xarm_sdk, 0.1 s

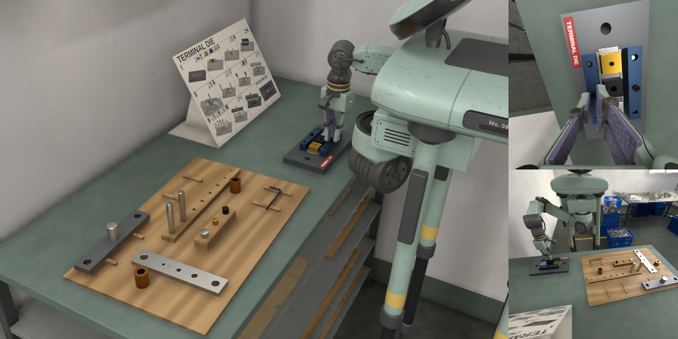R 445 -254 915, 0 0 -100, 99 -15 0, 9. Base. Camera -77 1091 1707, 43 -72 -54, -86 -51 1
arm.set_servo_cartesian([444.6, -254.1, 914.9, 179.8, -0.2, 81.1])
arm.set_gripper_position(60)
base.move(0.0, 0.0, 0.0)

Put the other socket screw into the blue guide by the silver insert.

arm.set_servo_cartesian([442.2, -252.0, 914.8, 179.8, -0.2, 52.6])
arm.set_gripper_position(0)
base.move(-0.1, 0.0, 0.0)
